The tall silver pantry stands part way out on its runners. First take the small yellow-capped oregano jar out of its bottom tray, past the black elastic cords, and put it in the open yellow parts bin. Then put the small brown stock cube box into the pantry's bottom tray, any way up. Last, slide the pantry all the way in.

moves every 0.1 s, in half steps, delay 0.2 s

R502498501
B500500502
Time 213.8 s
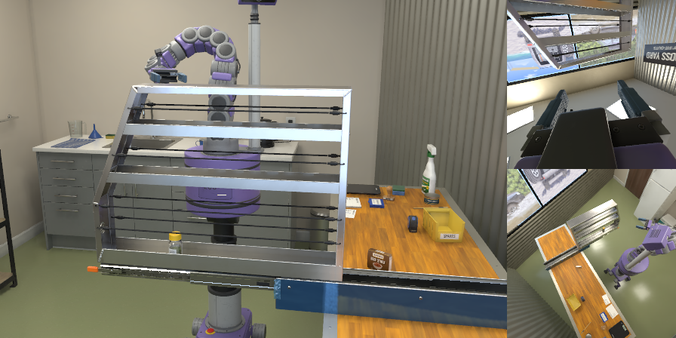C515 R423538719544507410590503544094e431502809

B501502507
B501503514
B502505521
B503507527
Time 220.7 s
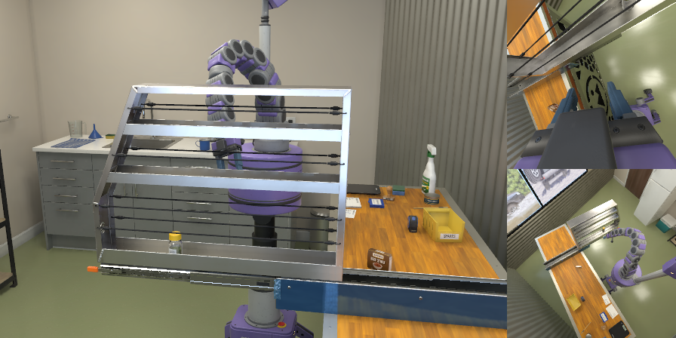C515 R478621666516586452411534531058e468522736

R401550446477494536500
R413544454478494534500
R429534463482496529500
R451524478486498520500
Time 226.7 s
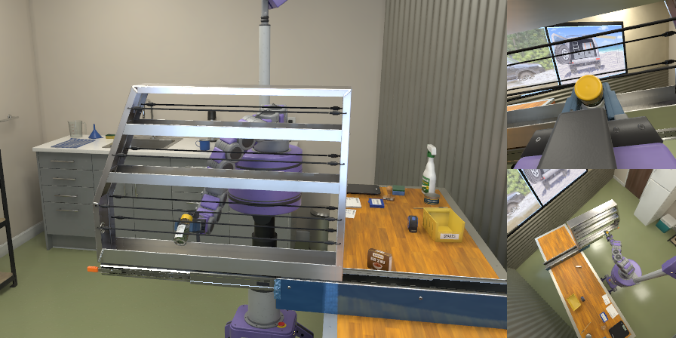C515 R442653636482472406402500518041e465616716

R509472557509498500500e434458573
R510478546509498500500e441468561
R506486531506498501500e458480538
R504490515
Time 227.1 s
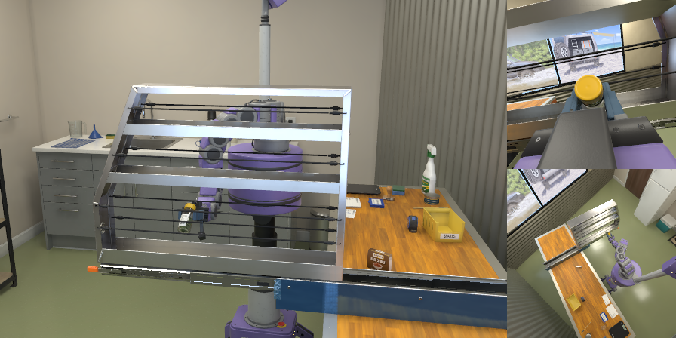C515 R444647646481476405402501519041e455608728

hold
hold
R501496503500500500500
hold
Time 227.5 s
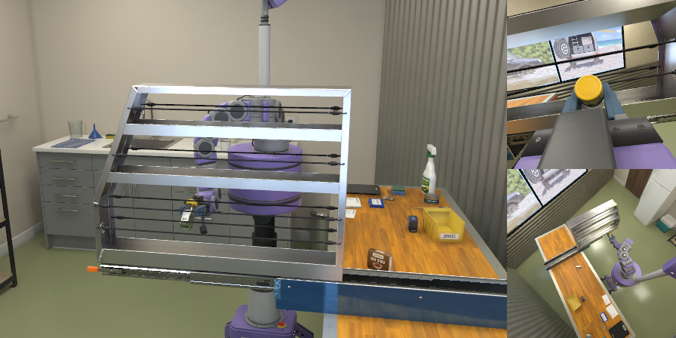C515 R444646650483479404402500518041e450605733

hold
R521500498504496502500
R539508496508490502500e489494491
R564516494514482504500
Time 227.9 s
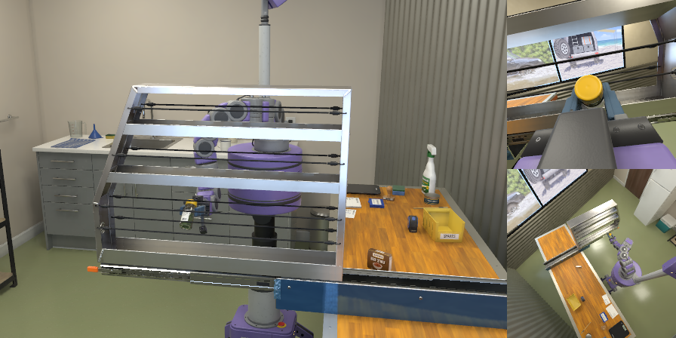C515 R444646650483479404402500518041e450605733

R585522493519476506500
R607524492524470509500
R624528493529466509500
R629528497531464510500
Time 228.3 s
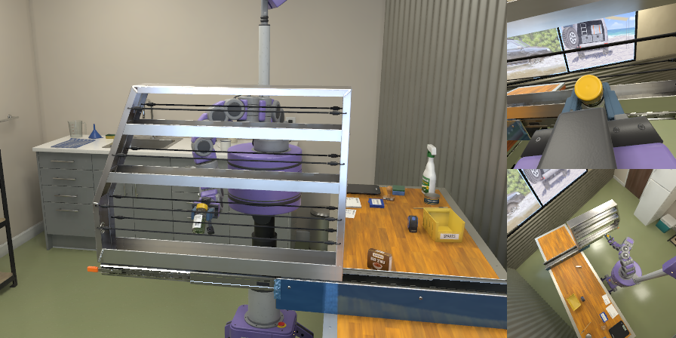C515 R460651648497491400400495503041e449602732

R633526502531464510500
R635524509530464511500
R633522512530464511500
R633518517530462511500
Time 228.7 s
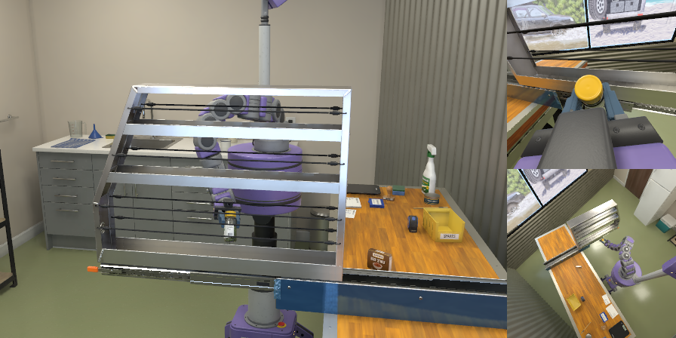C515 R484657648520511403403491479041e452597728

R633516521528464511500
R632512525525466512500
R630510528523466513500
R630508533523466513500
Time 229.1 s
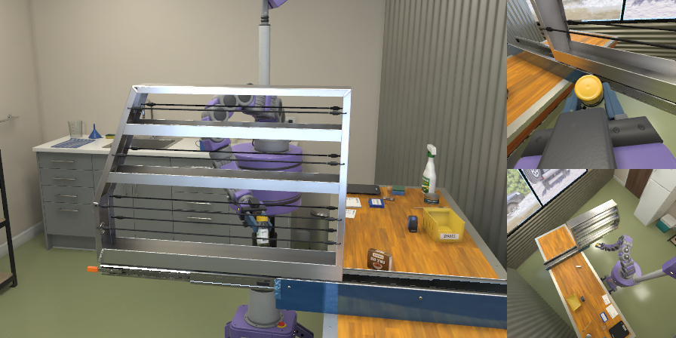C515 R517662652545537418415491449041e466585716

R627504534522468510500
R626502538520470509500
R623502543517472510500
R624500546515472511500
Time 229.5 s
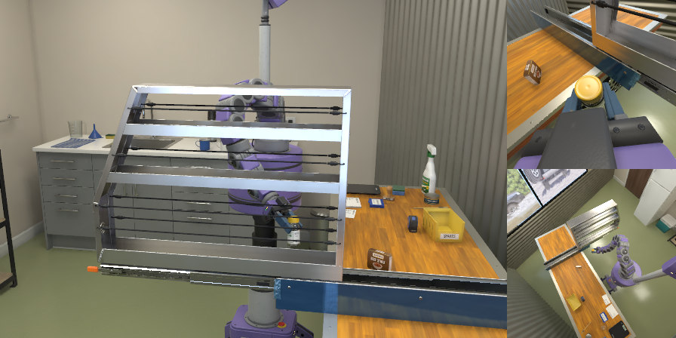C515 R541665658557552436429494430041e480578708

R622498547514472508500
R619498548512474508500
R618496549510476507500
R618496554508476506500
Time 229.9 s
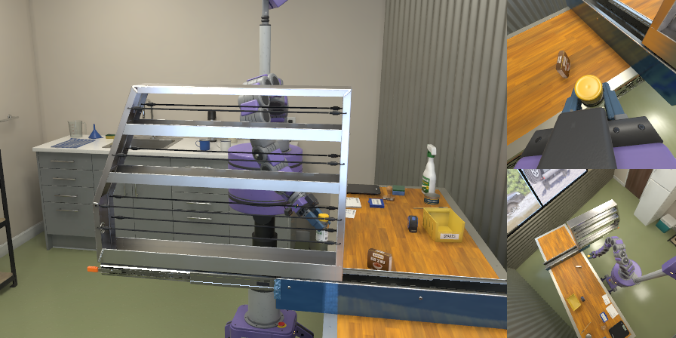C515 R568666668564563457446498416041e504571701

R615498557508476506500
R613496556506478505500
R611494555505478504500
R611494560503478503500
